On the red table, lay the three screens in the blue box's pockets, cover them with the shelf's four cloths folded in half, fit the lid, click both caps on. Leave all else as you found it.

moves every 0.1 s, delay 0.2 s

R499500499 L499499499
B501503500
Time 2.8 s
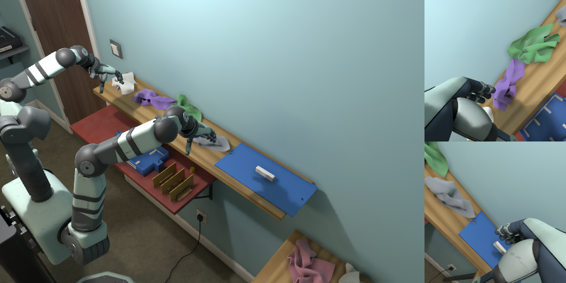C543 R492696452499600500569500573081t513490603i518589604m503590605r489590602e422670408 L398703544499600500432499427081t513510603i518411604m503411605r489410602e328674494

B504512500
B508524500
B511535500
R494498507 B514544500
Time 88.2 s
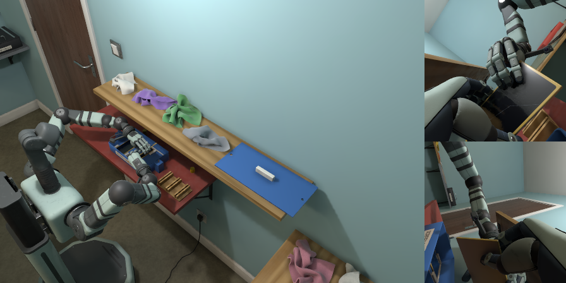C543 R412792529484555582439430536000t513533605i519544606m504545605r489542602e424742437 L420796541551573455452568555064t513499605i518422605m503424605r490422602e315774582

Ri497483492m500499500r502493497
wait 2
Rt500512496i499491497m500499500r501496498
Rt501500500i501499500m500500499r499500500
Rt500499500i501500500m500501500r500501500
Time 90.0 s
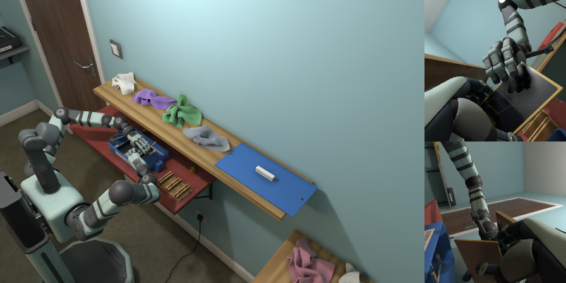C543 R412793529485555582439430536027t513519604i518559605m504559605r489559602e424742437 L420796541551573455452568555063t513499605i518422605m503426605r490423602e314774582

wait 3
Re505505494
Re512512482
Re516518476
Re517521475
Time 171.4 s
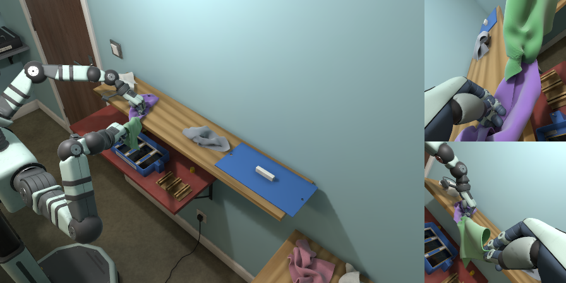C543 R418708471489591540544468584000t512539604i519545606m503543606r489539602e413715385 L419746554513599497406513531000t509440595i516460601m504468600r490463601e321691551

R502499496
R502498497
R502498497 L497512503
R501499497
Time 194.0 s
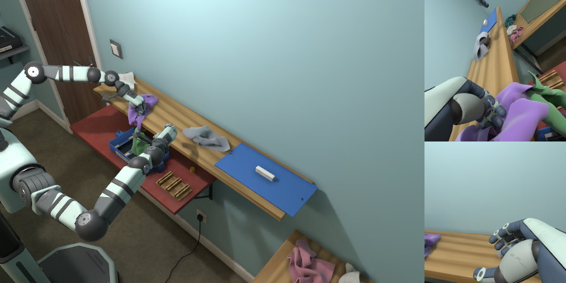C543 R453723496462552576578474557040t512513605i518566606m504566605r489566602e416717389 L420747554513599497406514531000t509440595i516462600m505469599r491466599e322691551

R481523509507506509500e494527491
R482527514506507509500e494515492
R483530517506507509500
R484530519506506509500
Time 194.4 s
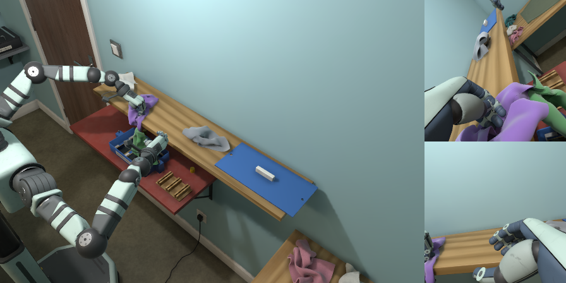C543 R444731497464539585587480546039t512513605i517565605m504565606r489566602e414732384 L420747554513599497406513531000t509440595i516462600m505469599r491466599e322691551

R484530520506506509500
R483531520506506509500
R484531519507506509500
R486529518506506508500
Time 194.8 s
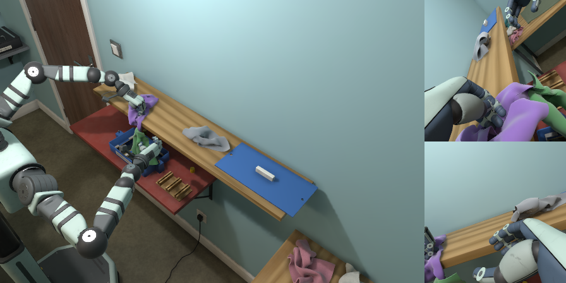C543 R437743505468526591593489536039t512513605i517565605m504565606r489566602e414733384 L420747554513599497406514531000t509440595i516462600m505469599r491466600e322691551

R487526516505506508500
R490520513504505506500
R492514510503503504500
R496508507502502502500
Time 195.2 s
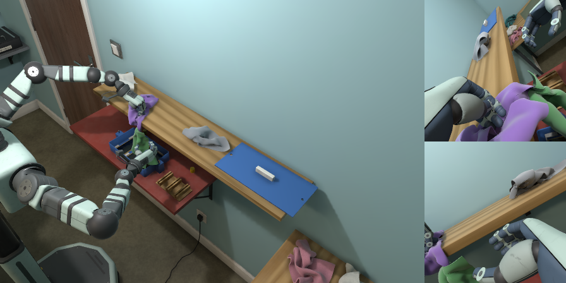C543 R431755511474515595596498527039t512513605i517565605m504565606r489566602e422724395 L420747554513599497406514531000t509440595i516462600m505469599r491466600e322691551

R499504505501501501500
hold
R500500503
hold
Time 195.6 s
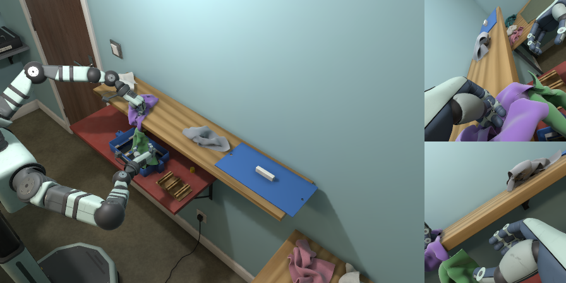C543 R429758513476512596597500524039t512513605i517565605m504565606r489566602e425724403 L420747554513599497406514531000t509440595i516462600m505469599r491466600e322691551

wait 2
R500501504
R500501505
R500501507501500500500
R499501508
R499501508
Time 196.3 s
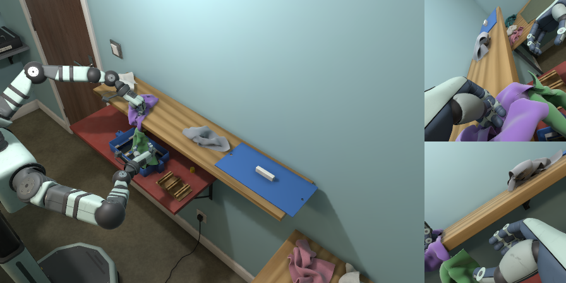C543 R429758513476512596597500524039t512513605i517565605m504565606r489566602e425723403 L420747554513599497406514531000t509440595i516462600m505469599r491466600e322691551

R499501508500500501500
R499501508
R499501508501500500500
R499501508501500500500
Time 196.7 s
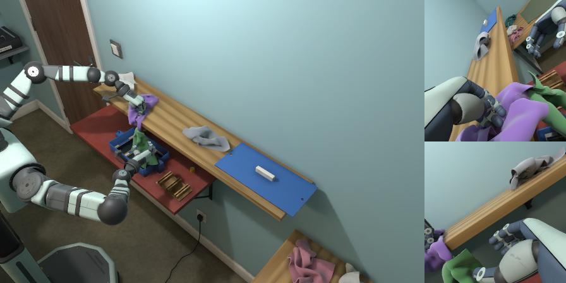C543 R428758516476510596597500525039t512513605i517565605m504565606r489566602e427723407 L420747554513599497406514531000t509440595i516462600m505469599r491466600e322691551

R499501509
R499501509
R499502508500500500500
R499501508501500501500
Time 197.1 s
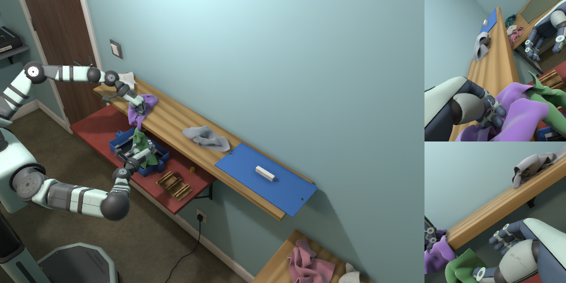C543 R428758518476509597597500525039t512513605i517565605m504565606r489566602e428723411 L420747554513599497406514531000t509440595i516462600m505469599r491466600e322691551

R499501508
R499501508
R499501508500500500500
R499501508501500500500
